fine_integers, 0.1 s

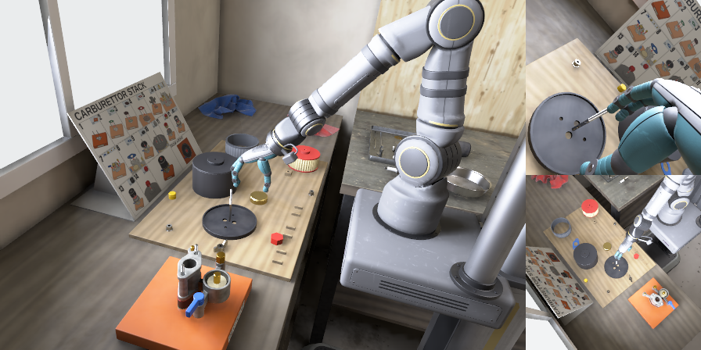R 422 28 958, 0 0 -100, 100 -1 0, 59, tips 12 4 104, 20 75 105, 5 76 105. Base. Camera 209 779 1430, 21 -84 -49, -95 -29 9
42168,2807,95838,-22297,-22127,61,5932,1247,359,10441,1997,7526,10546,546,7576,10522,0,0,0

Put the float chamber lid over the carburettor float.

42545,-1579,95222,-22304,-22140,120,5957,1252,325,10439,1995,7480,10543,545,7596,10523,8,9,5
